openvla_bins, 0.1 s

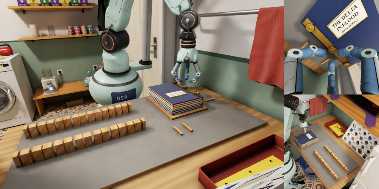R 199 -61 755, 4 92 40, -69 -26 68, 31, tips 0 -23 132, 20 12 133, -20 12 133. Base. Camera 363, -4 -92 -40

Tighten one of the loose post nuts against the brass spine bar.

128 128 129 128 123 126 55 128 128 128 128 128 128 128 128 128 128 128 128
